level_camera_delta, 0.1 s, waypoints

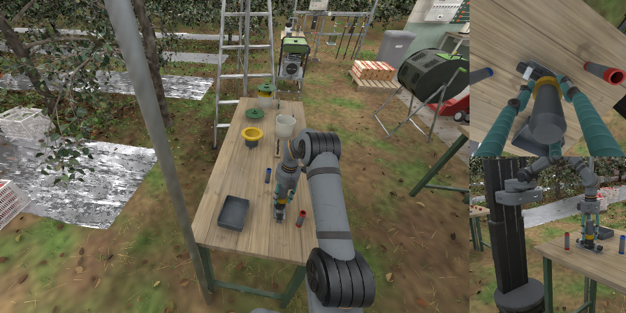R 224 772 594, 0 100 0, 89 0 -47, 57. Base. Camera 848, 0 65 76, 100 0 0

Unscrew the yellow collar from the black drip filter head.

R500499500501505500510 B500501500
